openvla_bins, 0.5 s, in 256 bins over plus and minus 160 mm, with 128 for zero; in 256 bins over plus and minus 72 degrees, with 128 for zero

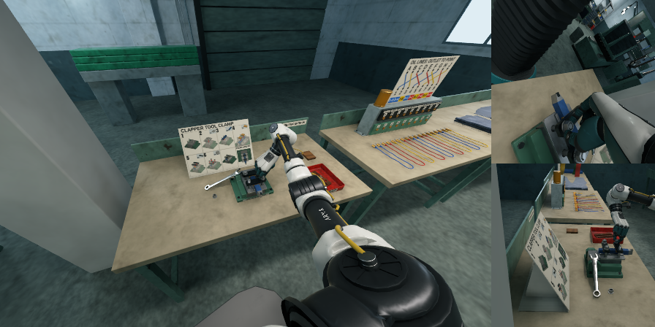R 85 62 813, -16 63 76, -72 46 -53, 6, tips 15 31 124, 16 60 125, 7 44 71, -10 40 63, -21 40 57. Base. Camera 1568, 0 -76 -65

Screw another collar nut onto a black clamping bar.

128 128 127 127 186 176 0 128 128 128 129 127 128 128 128 124 128 129 124 127 129 126 128 128 128
